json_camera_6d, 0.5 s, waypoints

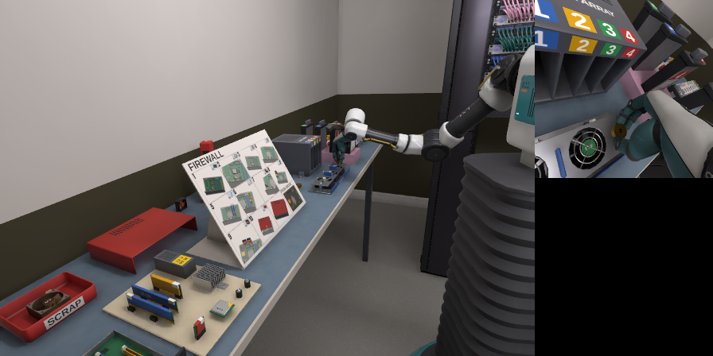R 326 -84 1418, 5 94 34, -21 -32 92, 18, tips 14 30 124, 23 64 125, 6 62 125, -10 43 56, -22 42 51. Base. Camera 479, -6 -94 -34
{"arm": {"position": [0.326, -0.084, 1.418], "rotation": [-0.977, 0.118, -0.178, -0.207, -0.323, 0.923], "gripper": 0.018, "thumb": [0.014, 0.030, 0.124], "index": [0.023, 0.064, 0.125], "middle": [0.006, 0.062, 0.125], "ring": [-0.010, 0.043, 0.056], "little": [-0.022, 0.042, 0.051]}, "base": [0.000, 0.000, 0.000]}

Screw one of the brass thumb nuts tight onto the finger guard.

{"arm": {"position": [0.324, -0.085, 1.419], "rotation": [-0.730, -0.195, 0.656, 0.682, -0.287, 0.673], "gripper": 0.003, "thumb": [0.016, 0.038, 0.122], "index": [0.023, 0.062, 0.124], "middle": [0.006, 0.060, 0.124], "ring": [-0.010, 0.043, 0.056], "little": [-0.021, 0.042, 0.051]}, "base": [0.000, 0.000, 0.000]}
